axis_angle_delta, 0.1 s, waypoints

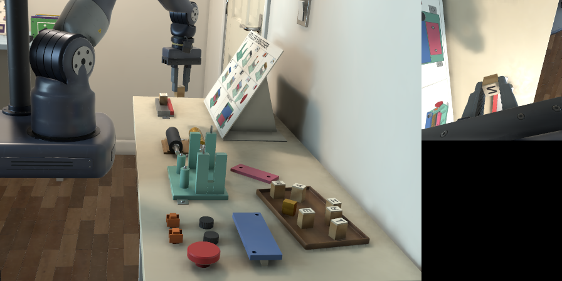R 370 383 110, 0 0 -100, -94 -33 0, 25. Base. Camera 178 -1232 490, 17 93 -32, 98 -16 7

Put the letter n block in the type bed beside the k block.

position: -0.6 3.0 -0.1; rotation: 0.08 0.02 -1.00 4.8; gripper: 0.1
base: 0.0 0.1 0.0
